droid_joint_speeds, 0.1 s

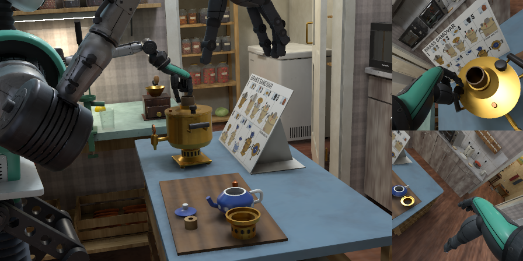R joints 0 82 57 106 89 -104 10, 366 -470 468, 1 0 -100, 100 1 1, 96, tips 15 -12 123, 21 106 124, 4 106 125, -13 107 122, -28 104 102. L joints 77 63 -64 76 76 -60 5, 620 408 219, 0 1 -100, -99 12 0, 1, tips 3 -37 125, 27 -60 125, 7 -44 70, -10 -42 62, -21 -41 56. Torso joints 264. Base. Camera -4 -1128 546, 39 88 -26, 91 -41 -5

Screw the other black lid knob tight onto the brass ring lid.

[0.00, 0.00, 0.00, 0.00, 0.00, 0.00, 0.00, 0.00, 0.000, 0.000, 0.000, 0.000, 0.000, 0.000, 0.000, 0.000, 0.000, 0.000, 0.000, 0.000, 0.000, 0.000, 0.000, 0.00, 0.00, 0.00, 0.00, 0.00, 0.00, 0.00, 1.00, -0.047, 0.061, 0.009, 0.034, -0.059, 0.014, 0.000, 0.000, 0.000, 0.000, 0.000, 0.000, 0.000, 0.000, 0.000, 0.000, 0.000, 0.000, 0.00]
